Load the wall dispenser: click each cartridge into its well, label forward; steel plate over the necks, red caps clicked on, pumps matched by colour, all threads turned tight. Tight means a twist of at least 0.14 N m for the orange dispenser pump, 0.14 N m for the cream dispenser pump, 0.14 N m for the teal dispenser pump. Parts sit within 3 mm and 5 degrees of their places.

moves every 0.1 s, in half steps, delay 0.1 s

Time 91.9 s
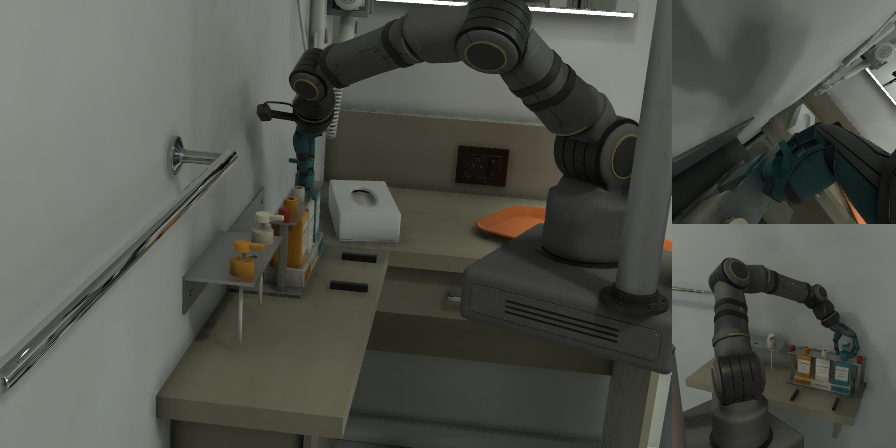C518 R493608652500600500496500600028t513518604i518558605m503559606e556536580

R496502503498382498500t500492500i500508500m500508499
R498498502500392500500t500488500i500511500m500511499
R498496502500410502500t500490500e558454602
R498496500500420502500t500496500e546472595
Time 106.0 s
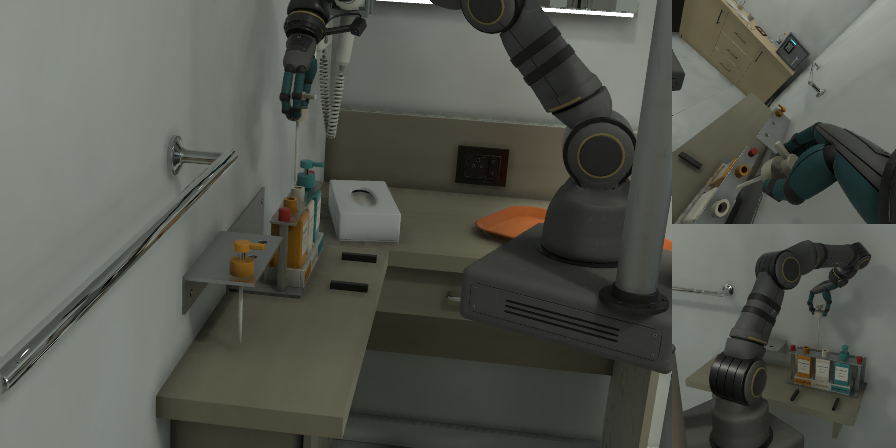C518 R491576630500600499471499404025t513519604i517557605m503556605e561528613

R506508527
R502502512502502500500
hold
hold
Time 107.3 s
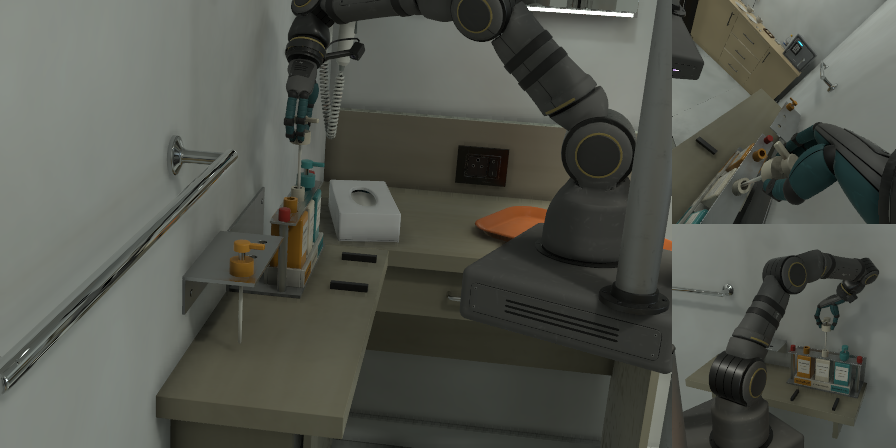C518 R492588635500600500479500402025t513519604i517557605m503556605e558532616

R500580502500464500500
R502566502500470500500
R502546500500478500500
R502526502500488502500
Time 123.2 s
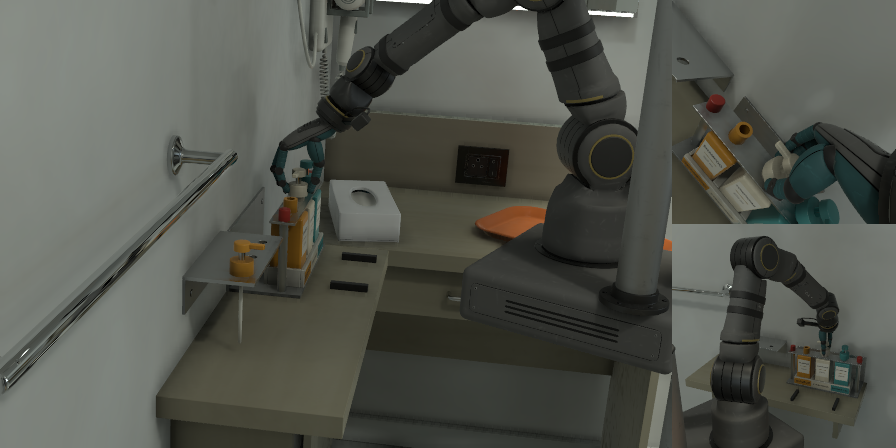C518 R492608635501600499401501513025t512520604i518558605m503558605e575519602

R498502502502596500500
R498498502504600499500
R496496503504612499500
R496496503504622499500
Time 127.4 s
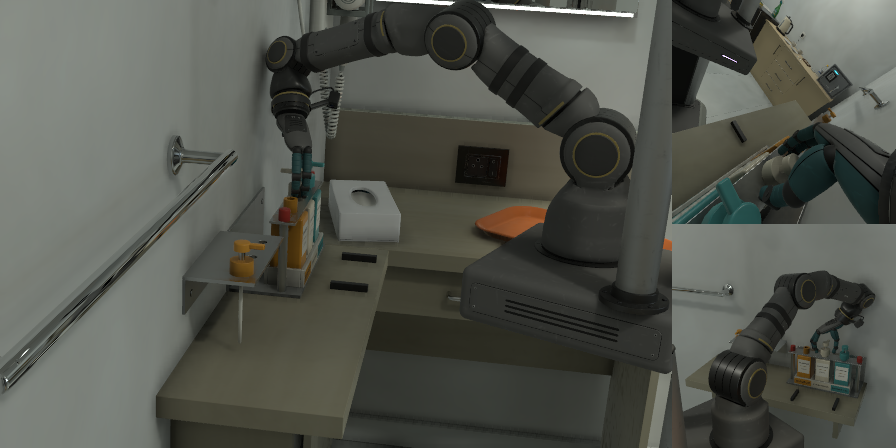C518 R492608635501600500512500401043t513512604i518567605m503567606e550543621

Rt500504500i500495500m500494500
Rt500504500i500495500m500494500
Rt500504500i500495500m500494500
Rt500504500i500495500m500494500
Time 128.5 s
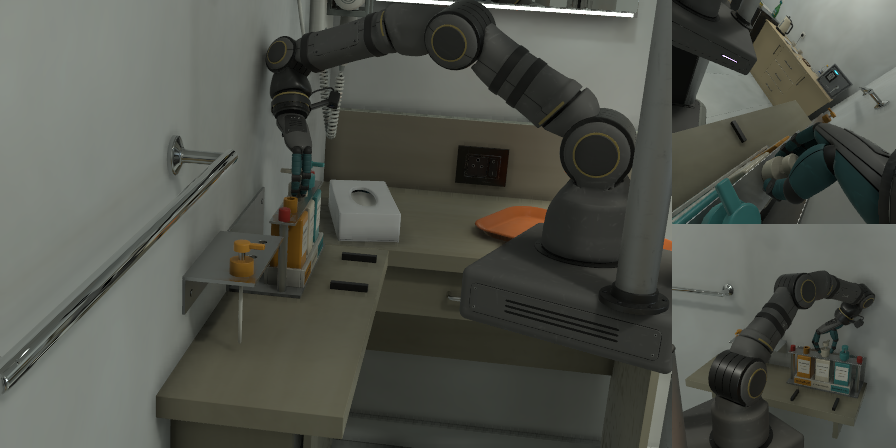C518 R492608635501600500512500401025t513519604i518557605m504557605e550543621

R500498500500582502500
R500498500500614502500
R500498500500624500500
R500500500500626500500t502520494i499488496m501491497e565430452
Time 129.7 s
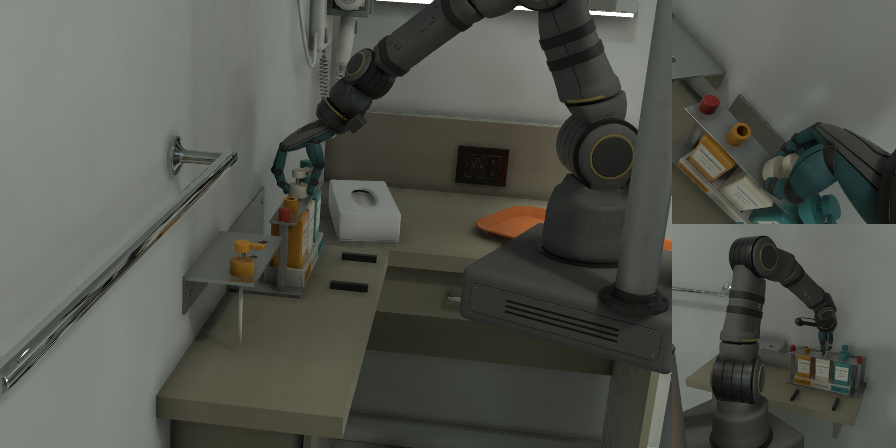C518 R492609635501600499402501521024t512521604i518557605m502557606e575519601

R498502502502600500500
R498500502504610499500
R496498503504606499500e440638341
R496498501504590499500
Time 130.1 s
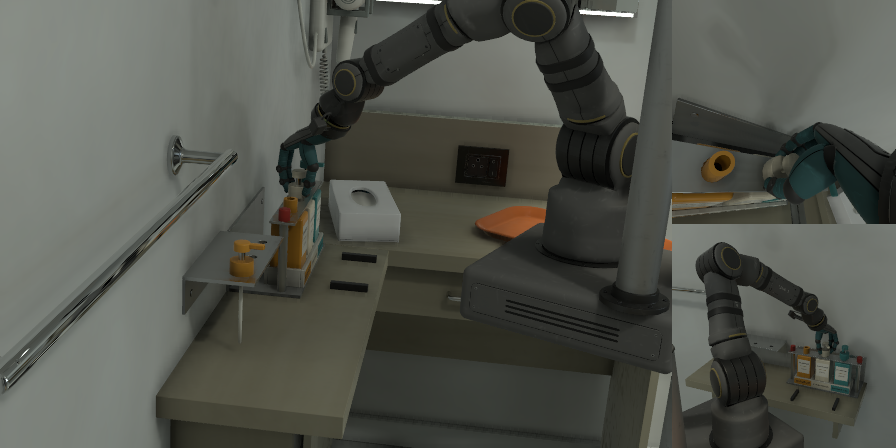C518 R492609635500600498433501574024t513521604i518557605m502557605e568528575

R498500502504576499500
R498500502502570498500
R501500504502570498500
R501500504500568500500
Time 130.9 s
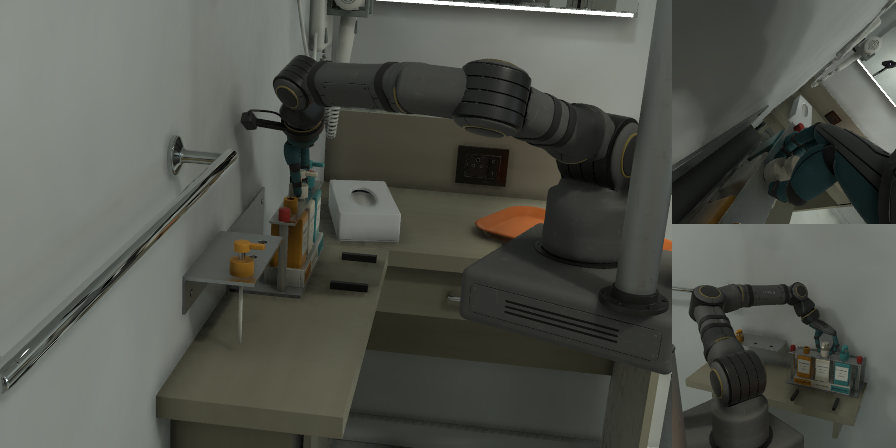C518 R491609635500600500511500599023t506520604i518555605m503558606e554556562

Rt513525492
Rt512522493i499487496m500489496
Rt506510498i499494498m500495498
R500498502t499500500i499500500m500501500
Rt500499500i499501500
Rt500498500i500502500m500501500
Rt501498500i500502500m500502500
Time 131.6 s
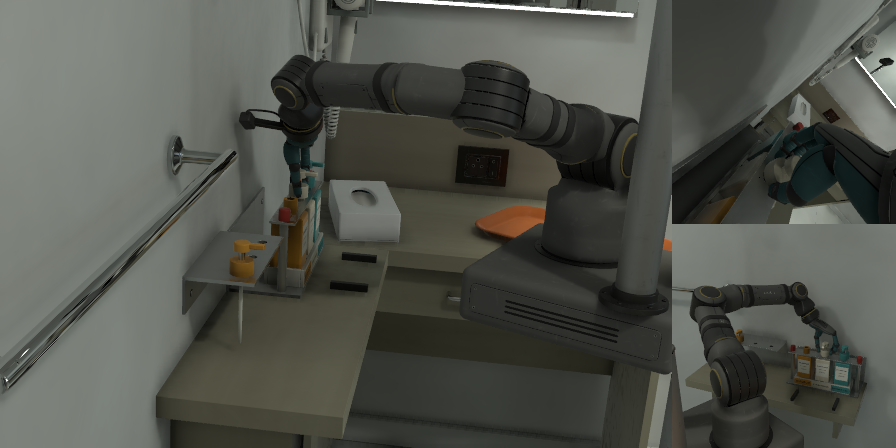C518 R491609635500600500512500599027t505519604i519556605m503560606e554556562

Rt501496500i500504500m500504500
Rt504492500i499511500m500508499
Rt505489500i499515500m500511499
Ri499510500
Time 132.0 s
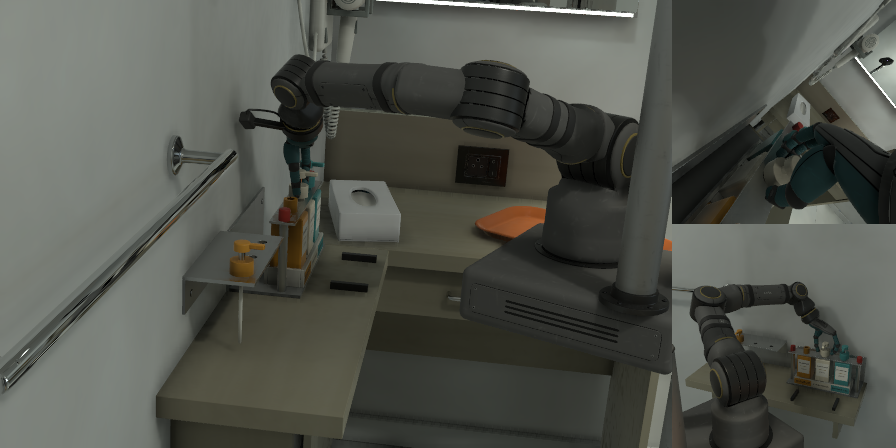C518 R491609635500600500512500599039t508513604i518564605m503565605e554556562

Rt503495501m500504500
Rt502499501
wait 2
R500498502t501500500
R500488502
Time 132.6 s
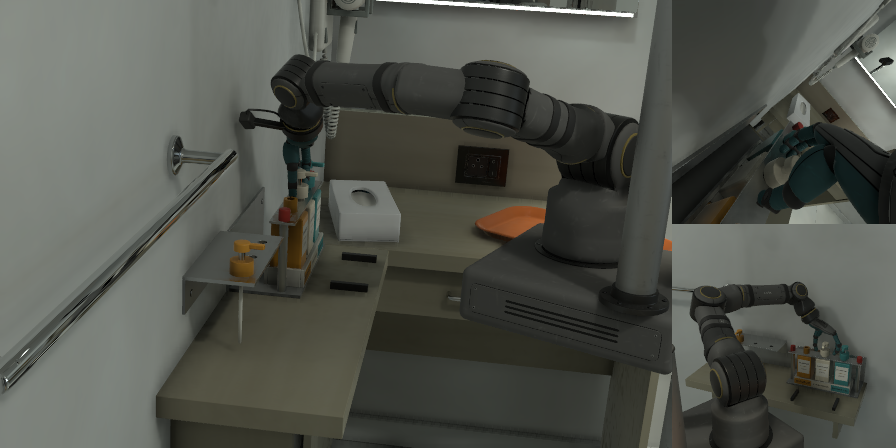C518 R491609635500600500512500599052t512507605i518571605m503571605e554556562

R500474502
R502454502
R502436502500498500500
R501424494500484500500
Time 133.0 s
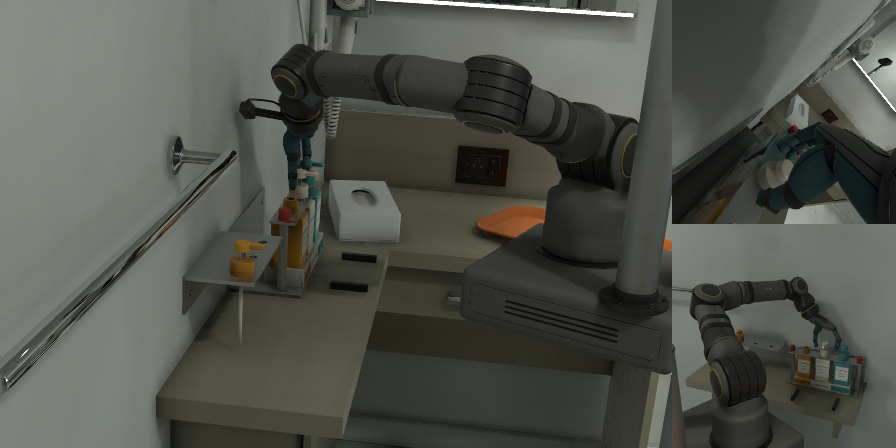C518 R491603635500600500512500599052t513507605i518571605m503571605e554555562

R499422478500464500500e538456488
R500430451500436500500e566444472
R498442421500414500500
R498460402500398500500
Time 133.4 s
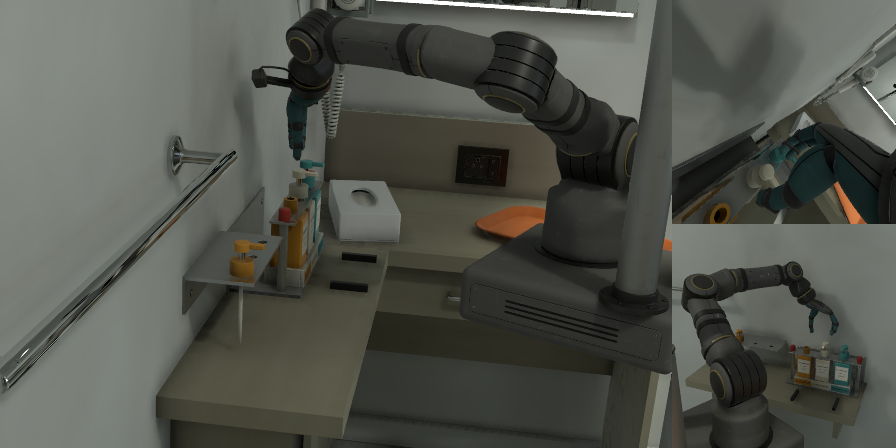C518 R491590629499600500486500599052t513507605i518571605m503571605e560547561

R496474395500392498500
R497488398500390498500
R494496401500388500500
R492502404500388500500
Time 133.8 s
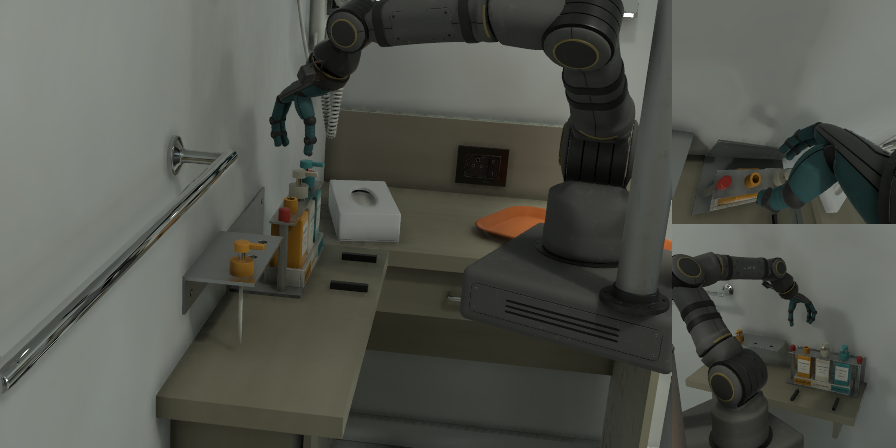C518 R490586611500600500428500569052t513507605i518571605m503571605e579532560

R493508407500388498500
R493512407500388498500
R491512410498388498500
R489508410498388500500e474488573
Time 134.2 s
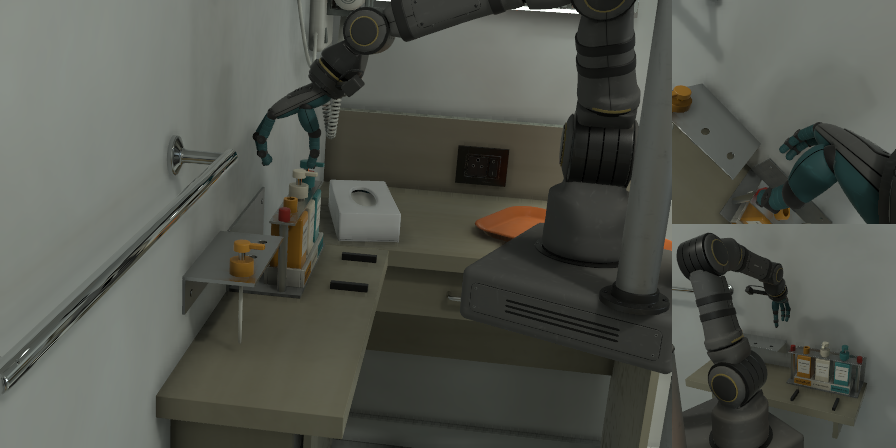C518 R489588593501600501400501507052t513507605i518571605m503571605e589518580

R487506409498388502500e456508524
R486514405496388501500e436522489
R484520403496388501500e419534472
R480528402496388499500
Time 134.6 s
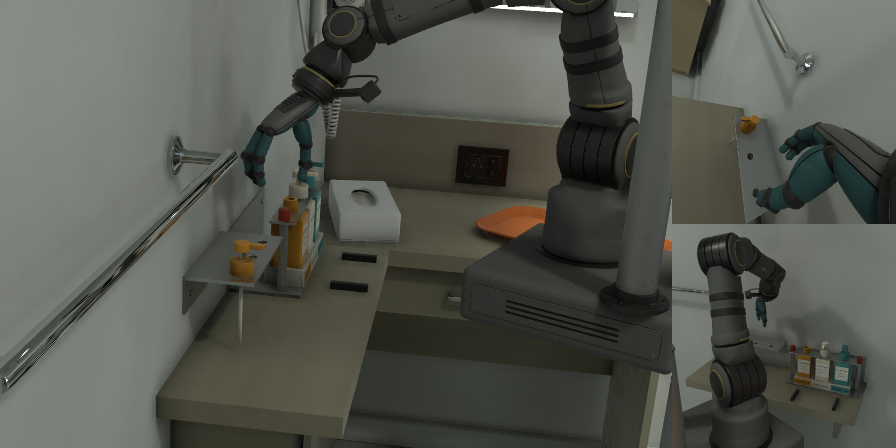C518 R487590576500600501419501442052t513507605i518571605m503571605e582517588

R475536399498388498500
R470544404498396498500
R464548418498410498500
R466542444498434498500
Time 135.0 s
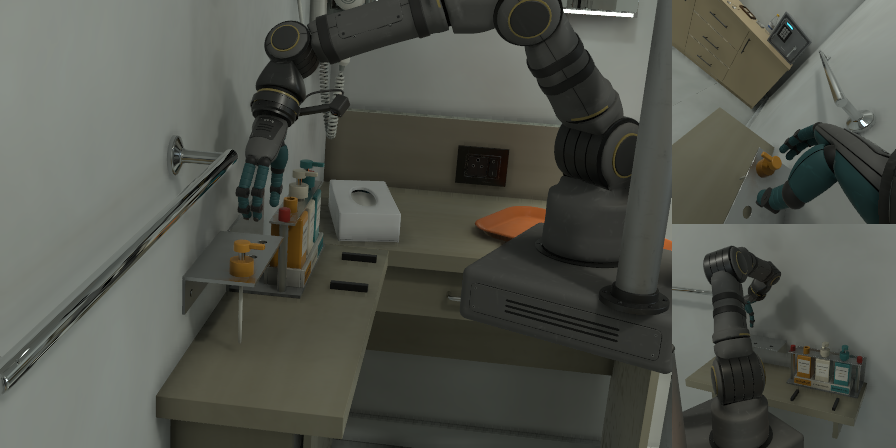C518 R482596558499600501472501404052t513507605i518571605m503571605e565528582

R471532469498456498500
R481520490498476498500
hold
hold
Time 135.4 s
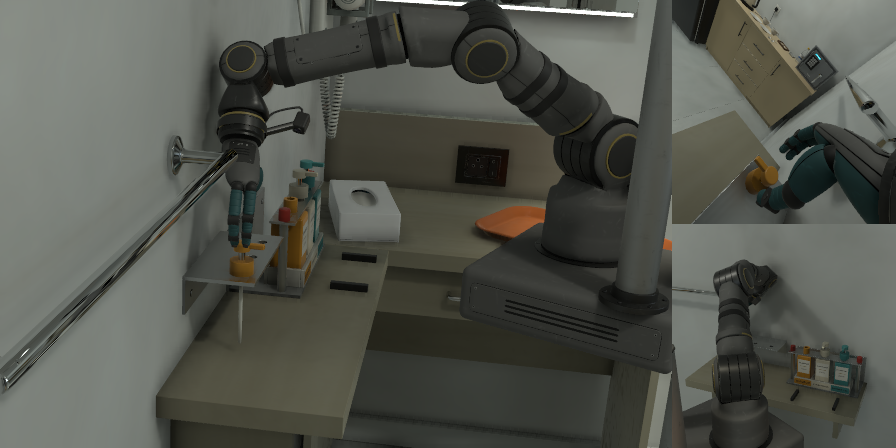C518 R477601552500600500499500400052t513507605i518571605m503571605e552541581

hold
R500510502t500501500i500498500m500499500
R500520502500502502500t500505500i500494500m500495500
R501536504
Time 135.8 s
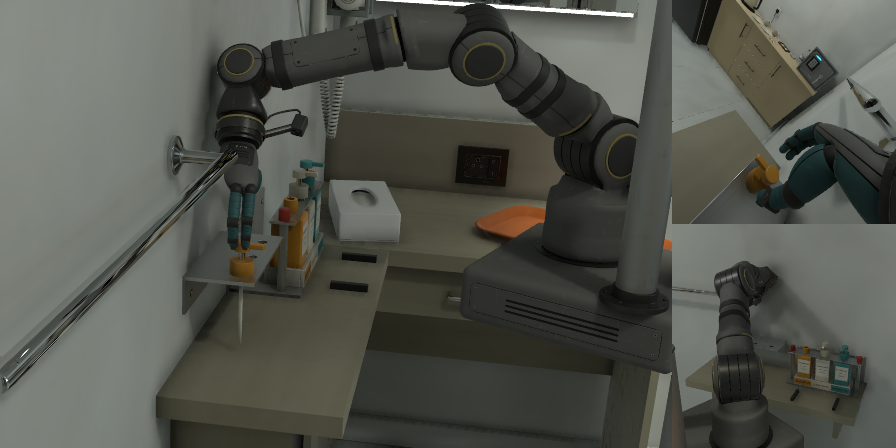C518 R477602552500600500499500400051t513507605i517570605m503571605e551542581

R501544504i500495500m500495500e496512491
R501544504t500504500i500495500m500495500
R500536502t500504500i500495500m500495500
R500520502t500504500i500496500m500495500
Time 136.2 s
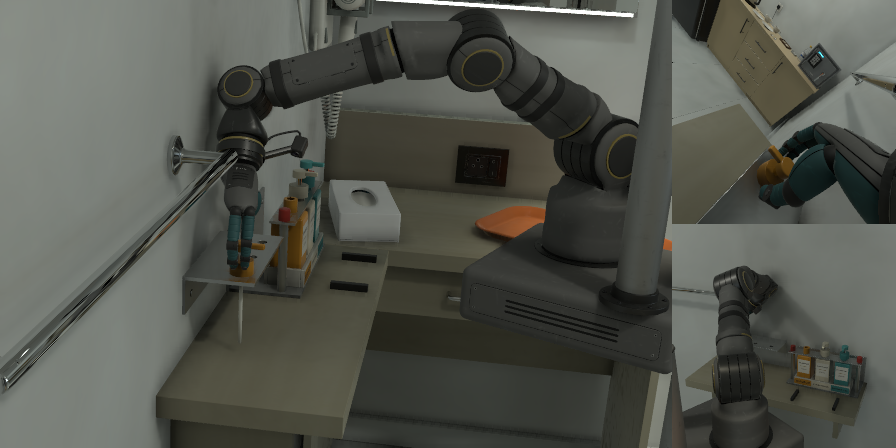C518 R477610553500600500498500400039t513512605i517564605m503564605e550543580

Rt500504500i500496500m500495500
Rt500504500i500496500m500495500
Rt500505500i500496500m500495500
Rt500505500i500496500m500495500
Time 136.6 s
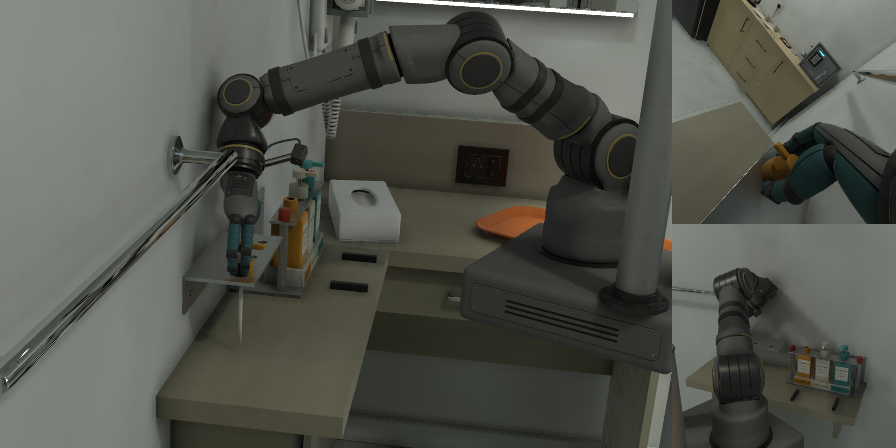C518 R477612553500600500498500400029t513517605i517559605m503558605e550544580

Rt500500499i500501500m500495500
Rt500506499i500497499m500498499
Rt501513497i500493498m500497498
hold
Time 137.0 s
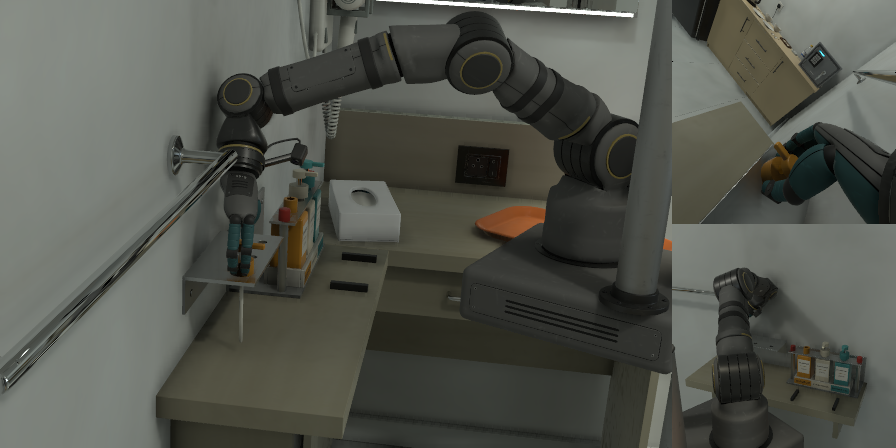C518 R477612553500600500498500400027t513517604i517558605m503556606e550544580

R500496502
R500486502t500512498m501496499
R500468502
R500438502
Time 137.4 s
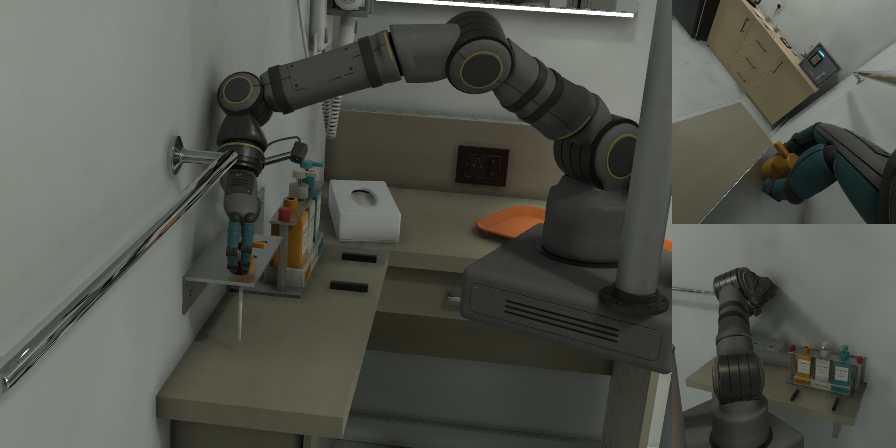C518 R477611553500600500498500400026t513519604i518557605m503557605e550544580

R502410502
R502384502
R503372504
R504380518500504498500e509482514
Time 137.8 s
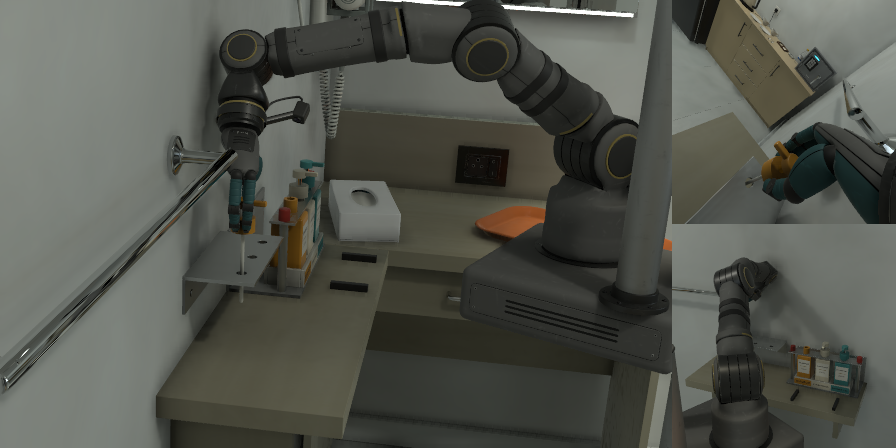C518 R477594552499600500498500400026t513519605i518557605m504557605e552540581

R507396535500508498500e512480516
R515420570500510500500t501512497i500492498m500495498e521468522
R521438600498512500500t501514497i499491498
R524460626498516500500t501512497i499492498
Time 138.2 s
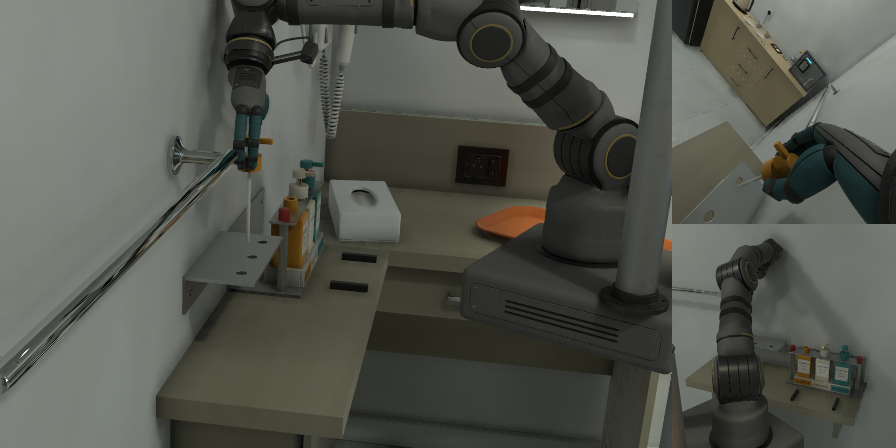C518 R479577560500600500494500400026t513519605i518557605m504557605e555536584

R527478637500518500500i499493499
R530494643500520500500m500496499
R530504645500520500500
R530512645500520498500t501511498e513486534
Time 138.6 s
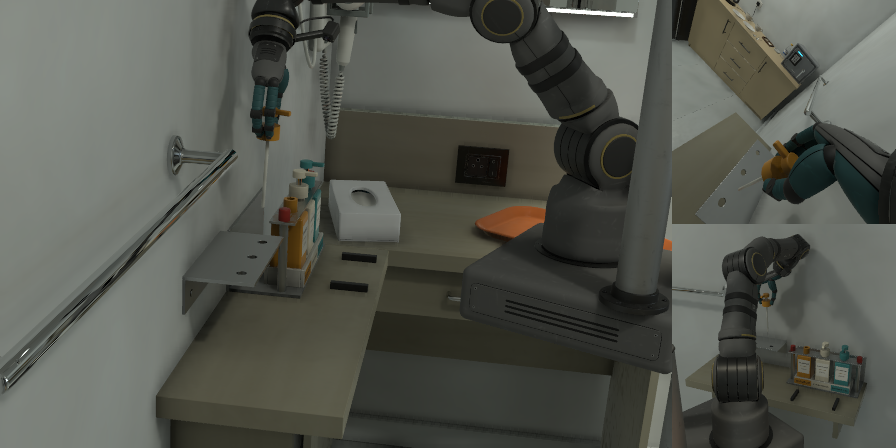C518 R483573584499600499482499402026t513519604i517558605m503557605e560528592

R530516643502518498500t501513497i500491497m500495498e503494532
R527518631502514500500t501511498i500492498e496500531
R524518616502512500500
R518516586500508500500t501512497
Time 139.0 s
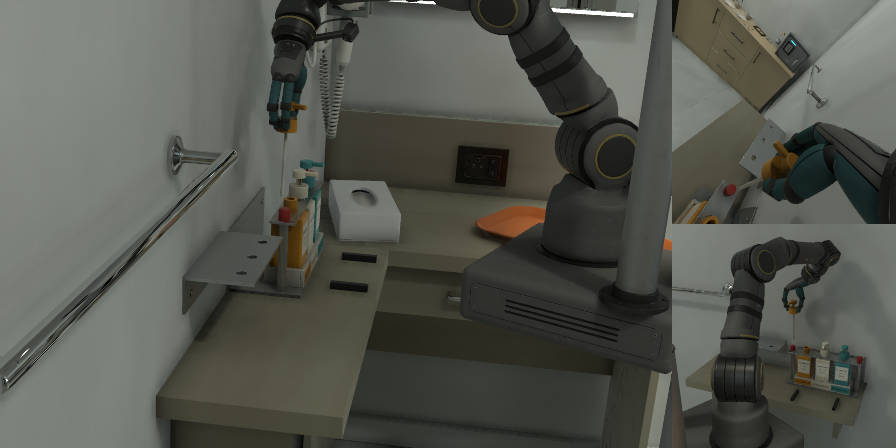C518 R488576609499600500472500404026t513519605i518557605m503556605e562526598

R512510557500506500500
R506504529i500493498m500496499
R503500514
hold
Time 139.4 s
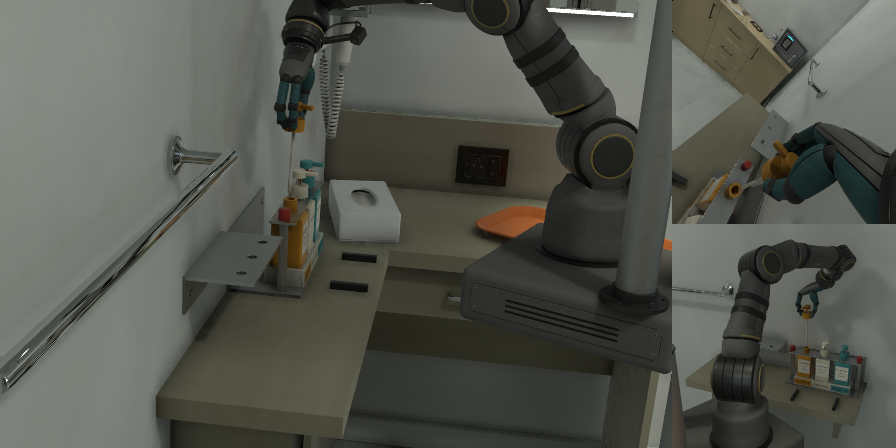C518 R490578618499600500469499405025t513519604i518557605m503557605e561527602

hold
hold
R502510500
R502522500502498498500
R502538500502492498500
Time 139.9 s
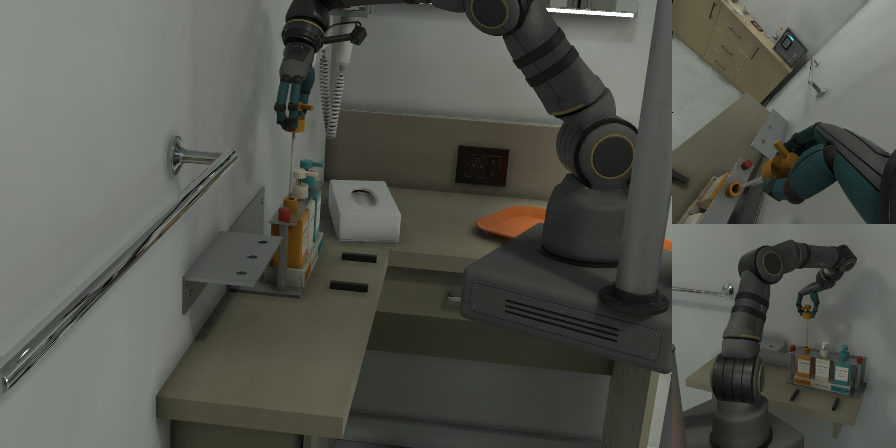C518 R490578618500600500469500405025t513519604i518558605m503557605e561527602

R500550502500486500500
R500566502500476500500t500511498
R499576504500468500500
R498582502500462500500e456542505
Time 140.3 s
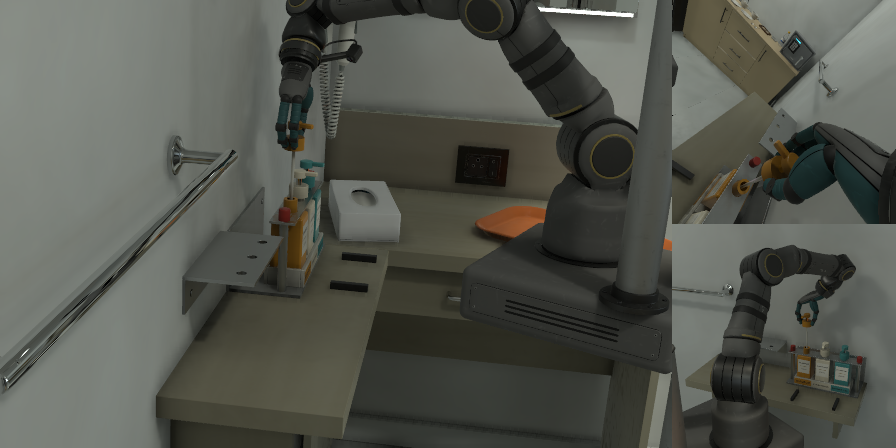C518 R490587618500600500476500403025t513519604i518558605m503557605e558529603

R499580504500464500500e458544505
R500566502500470500500
R500546502500478500500
R500524502
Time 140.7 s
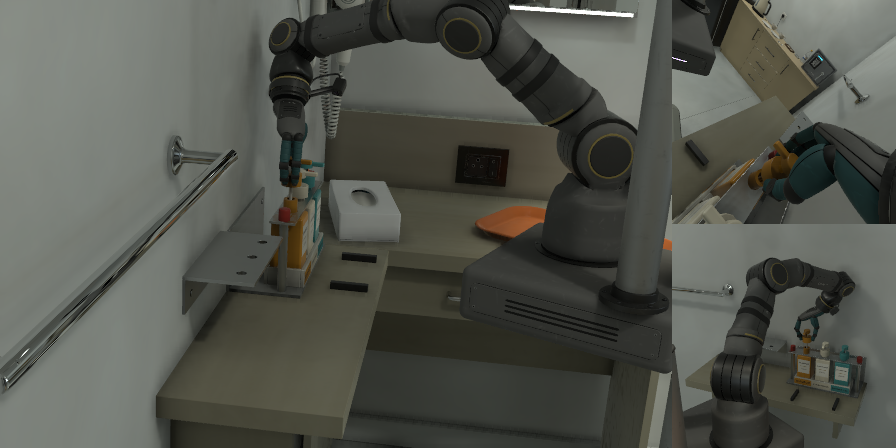C518 R490601619500600500498500400026t513519604i518557605m503557605e551537604

hold
hold
hold
R502500502498500500500
R502502502
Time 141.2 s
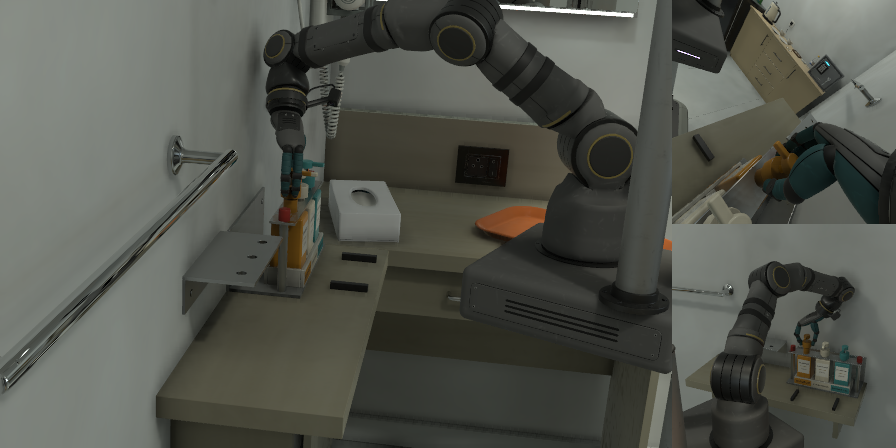C518 R490604619500600500503500400026t513519604i518557605m503557605e550538604

R502506502
R500510500
R500510500
R500510502
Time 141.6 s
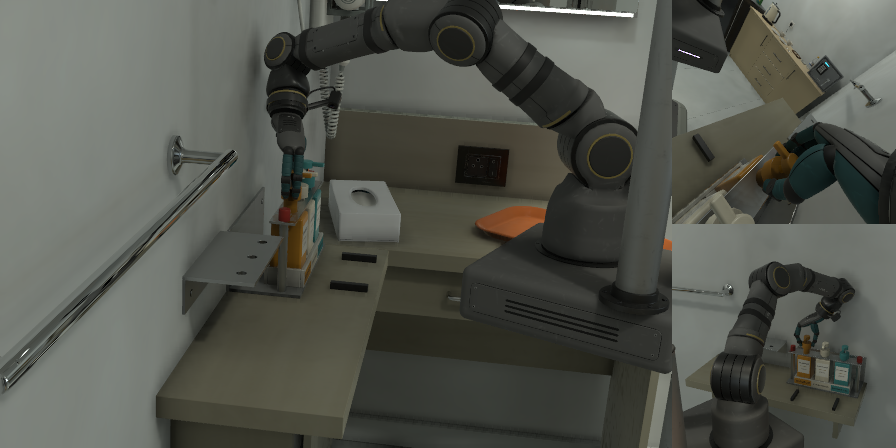C518 R490605619500600500503500400026t513519604i518557605m503557605e549539604

hold
hold
hold
R502502502
R500504500500508500500
